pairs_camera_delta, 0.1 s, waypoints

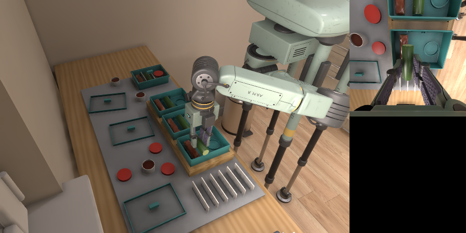R 77 75 804, 0 75 67, 90 -30 33, 25. Base. Camera 715, 0 -74 -67

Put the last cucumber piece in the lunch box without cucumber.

position x=+16 y=-16 z=+26 rotation rx=+0.6 ry=+0.3 rz=+0.5 grip=-2 | base forward=+0 left=+0 turn_left=+0.0
